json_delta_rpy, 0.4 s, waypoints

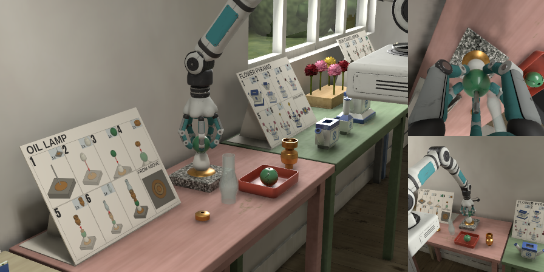R 684 -11 124, 0 0 -100, -94 34 0, 53, tips 0 -34 146, 33 -11 146, 20 29 146, -20 28 146, -33 -10 146. Camera -245 1483 687, 50 -81 -29, -85 -52 -1

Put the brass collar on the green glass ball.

{"arm": {"position": {"x": -0.4, "y": -0.2, "z": 24.9}, "rotation": {"roll": 0.0, "pitch": 0.0, "yaw": 0.2}, "grip": 0.45, "thumb": {"thumb_x": 0.0, "thumb_y": -10.0, "thumb_z": 0.0}, "index": {"index_x": 7.7, "index_y": -3.3, "index_z": 0.1}, "middle": {"middle_x": 6.0, "middle_y": 7.0, "middle_z": 0.0}, "ring": {"ring_x": -6.0, "ring_y": 7.0, "ring_z": 0.0}, "little": {"little_x": -7.5, "little_y": -3.2, "little_z": 0.2}}}
